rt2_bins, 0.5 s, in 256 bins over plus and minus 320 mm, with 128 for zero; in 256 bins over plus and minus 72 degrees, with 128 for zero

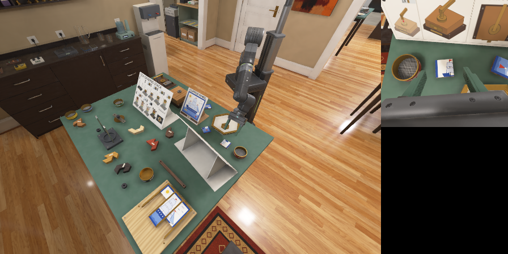R 466 562 927, 52 31 -80, 51 -86 0, 74. Base. Camera 922 1152 1728, -19 -65 -73, -95 30 -1

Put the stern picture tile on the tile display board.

0 131 129 121 128 128 128 83 128 128 128
